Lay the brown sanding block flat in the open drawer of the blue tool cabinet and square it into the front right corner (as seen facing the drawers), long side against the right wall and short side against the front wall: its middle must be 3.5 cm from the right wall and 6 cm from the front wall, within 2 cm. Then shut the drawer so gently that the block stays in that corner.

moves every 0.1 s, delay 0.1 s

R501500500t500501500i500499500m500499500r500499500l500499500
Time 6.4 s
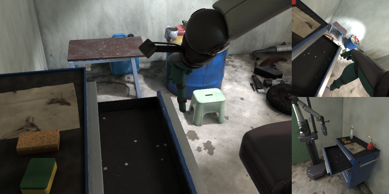C536 R518608405500600500483500599096t515488623i521606624m504606625r487607622l472604602e598505373

R494501500t500510501i500490501m500489500r500489500l500492504
R483504501500499501500t500512503i500493502m500494500r500492500l500495503
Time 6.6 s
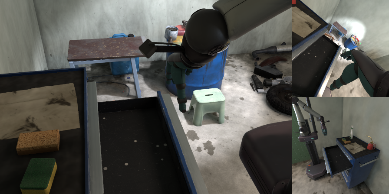C536 R517608405500600500483500599096t515491624i521602625m504603625r487603622l472601604e597505373

R468508503500498502500t500507501i500494501m500496500r500497500l500499501
R453512504499498502500t500506501m500499500r500498500l501498501
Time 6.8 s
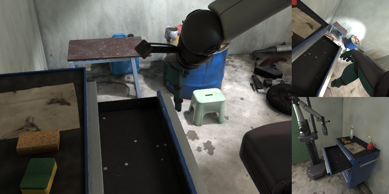C536 R513609405499600500482500598085t515498625i521598626m504599625r487599622l472599605e593506374

R443514505499498503500t500516501i500491501m500495500r500497500
R437515505499498503500t500501500i500501500m500499500l500497501
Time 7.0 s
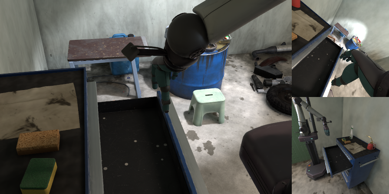C536 R504611406498600499481501598077t515504626i521594626m504597625r488597622l472598606e584507376

R435515505500497504500t500509500i500496500m500496500
R435516505500497504500t500490499i500504499m500499500
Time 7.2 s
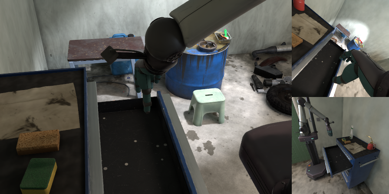C536 R492614407497600499480501598073t515506626i521593627m504596625r488596622l472596606e574510377

R435516505500497504500t500501500i500500499m500497500
R435516505499497504500t500491498i500503499m500501500l501498501
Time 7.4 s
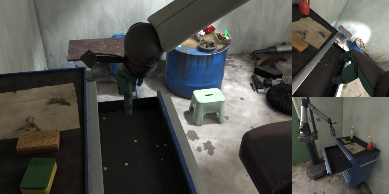C536 R481617408495600499478500598076t515503626i521594626m504594625r488596622l472596606e565513379

R435516505499497504500
R435516505499497504500
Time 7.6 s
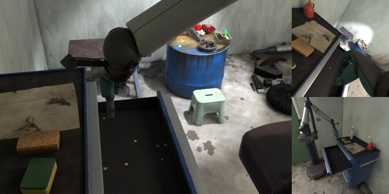C536 R473619408494600498477500597078t515502625i521594626m504595625r488596622l472595607e561515380

R435516505499497504500t500498500l500501500
R434516505499497504500
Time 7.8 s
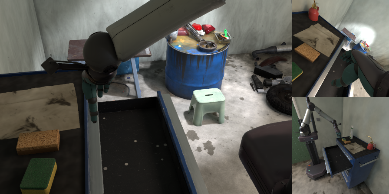C536 R462621409492600497475501597082t515498624i521595625m504595625r488596622l473594607e552520381

R435517505500497504500l499502499
R435518505500498504500
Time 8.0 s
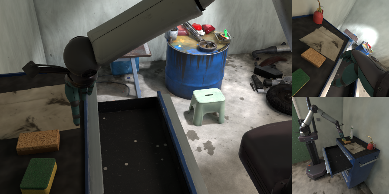C536 R448625410490599496473501596082t515498624i521595625m504595625r488596622l473596607e541530383

R438522504500498503500
R443525504l500502499
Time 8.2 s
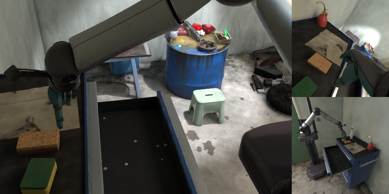C536 R440628410489599496472500596082t515498625i521595625m504595625r488596622l473594607e537534383

R453526503500499502500
R465522502
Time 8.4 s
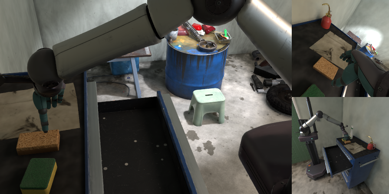C536 R430632411488599496472501596082t515498625i521595625m504595625r488596622l473593608e530543384

R478515501
hold
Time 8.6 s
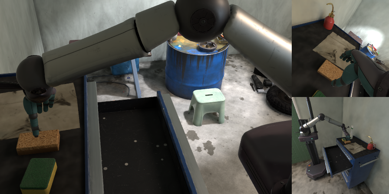C536 R424636412488599496471500596082t515498625i521595625m504595625r488596622l473593608e525551384

R497502500
hold
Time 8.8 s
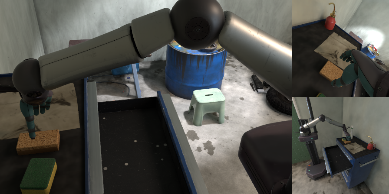C536 R422637412487599496471500596082t515498625i521595625m504595625r488596622l473593608e523554384

hold
hold
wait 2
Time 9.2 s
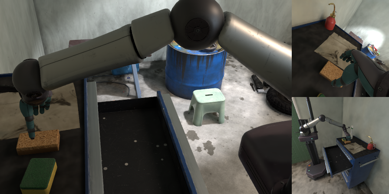C536 R422637412487599496471500596082t515498625i521595625m504595625r488596622l473593608e523554384

R503499499
hold
R502498499
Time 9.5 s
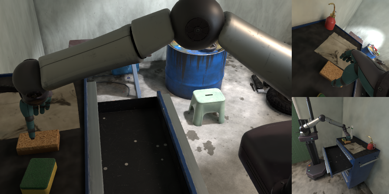C536 R422637412487599496471500596082t515498625i521595625m504595625r488596622l473593608e523554384

hold
hold
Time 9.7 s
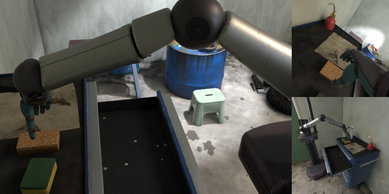C536 R422637412487599496471500596082t515498625i521595625m504595625r488596622l473593608e523554384

hold
R501507499
R500516498500501500500
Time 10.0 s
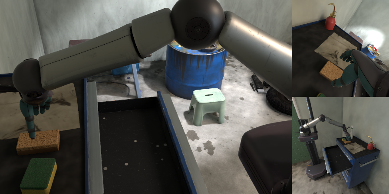C536 R422637412487599496471500596082t515498625i521595625m504595625r488596622l473593608e523554384

R499526498500502500500
R498530498
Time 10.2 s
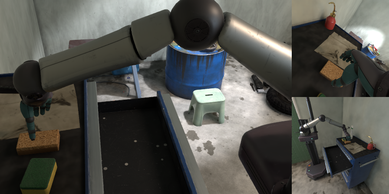C536 R422640411487599496472500596082t515498625i521595625m504595625r488596622l473593608e522557384

R499529499
R499525499
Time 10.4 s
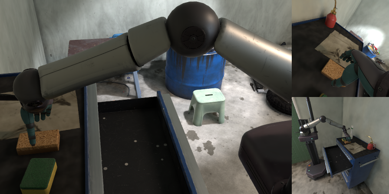C536 R421645411487599496473500596082t515498625i521595625m504595625r488596622l473593608e520560383

R500520499
R500515499
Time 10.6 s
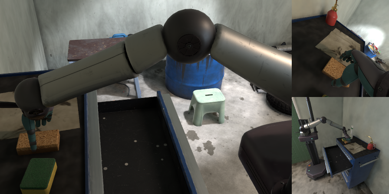C536 R421650411487599496473500596082t515498625i521595625m504595625r488596622l473593608e519563383

R501510499
hold
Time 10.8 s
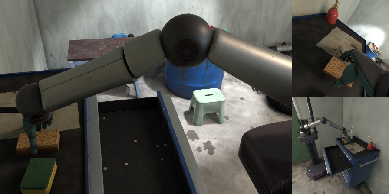C536 R421652411487599496473500596082t515498625i521595625m504595625r488596622l473593608e519563383

hold
Rt500504500i500495500m500495500r500495500l499494502
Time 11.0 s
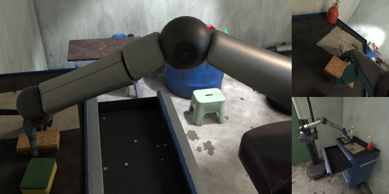C536 R421653411487599496473500596082t515498625i521595625m504595625r488596622l473593608e519564383

hold
Rt500504500i500495500m500495500r500495500l500495501
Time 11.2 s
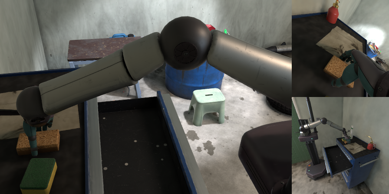C536 R421653411487599496473500596077t515500625i521592625m504593625r488593622l473588609e519564383

Rt500504500i500495500m500495500r500495500l500500499
Rt500504500i500495500m500495500r500495500l499502499
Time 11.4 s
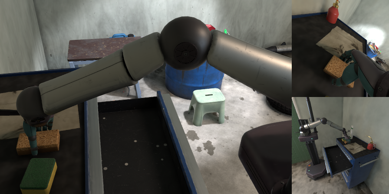C536 R421653411487599496473500596073t515502625i521590625m504591625r488591622l473584611e519564383

Rt500504500i500495500m500495500r500495500l499503498
Rt500504500i500495500m500495500r500495500l499503498
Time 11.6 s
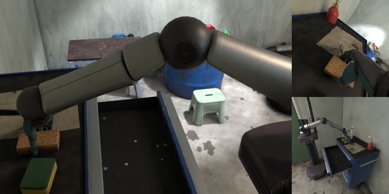C536 R421653411487599496473500596068t515505625i521587625m504587625r488587622l474583611e519564383

Rt500504500i500495500m500495500r500495500l499503498
Rt500504500i500495500m500495500r500495500l499508498
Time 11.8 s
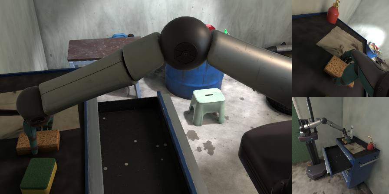C536 R421653411487599496473500596063t515507625i521584625m504584625r488584622l473582611e519564383

Rt500499500i500501500m500495500r500495500
Rt500501500i500499500m500499500r500496500
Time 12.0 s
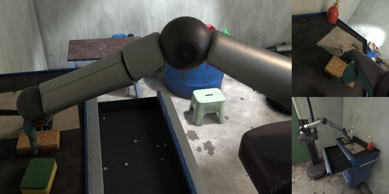C536 R421653411487599496473500596060t515507625i521582625m504581625r488581622l473584611e519564383

Rt501510500i500496500m500499500r500497500
Rt501520498i500491499m500498499
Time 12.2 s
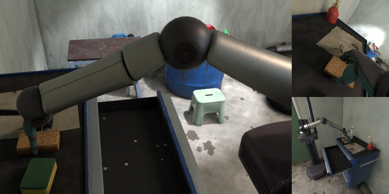C536 R421653411487599496473500596060t515506624i521582625m504580626r488578622l472590609e519564383

Rt501524498i500489499m500495499r500497499l500499500
Ri500488499
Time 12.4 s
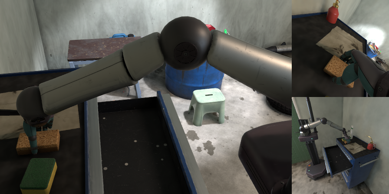C536 R421653411487599496473500596058t516509624i521582625m504581625r488579622l472590609e519564383

Rt500523497i500486498m500492498
Rl500498500
